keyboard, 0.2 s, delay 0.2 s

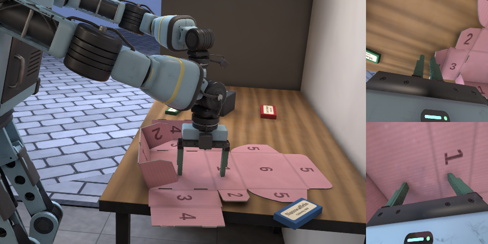R 70 465 997, -1 100 0, 100 1 5, 100. L 62 379 1327, 0 100 0, -2 0 -100, 15. Base. Camera 480, 2 32 95, 100 -5 0

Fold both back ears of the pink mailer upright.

R> a4 w15 e1 L> d6 f2 w13 x15
